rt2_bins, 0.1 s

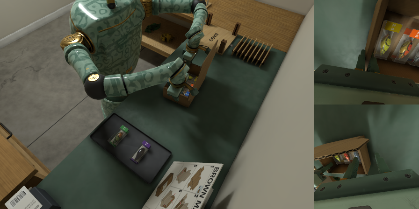R 571 -73 129, -1 27 -96, 14 -95 -27, 46. L 469 185 51, -1 -1 -100, 15 -99 1, 9. Base. Camera 817 -555 817, -35 45 -82, 79 62 0

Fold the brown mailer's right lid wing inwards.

0 137 114 130 136 130 128 149 128 128 128 128 128 128 255 128 128 128
